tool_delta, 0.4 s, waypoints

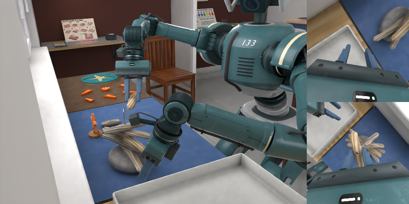R -81 304 808, -5 90 -42, -99 0 12, 25. L -36 428 592, -40 90 16, 38 0 92, 44. Base. Camera 538, -2 37 93, 100 5 0

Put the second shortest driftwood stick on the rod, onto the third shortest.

R514527511500500500486 L500500500 B500500500
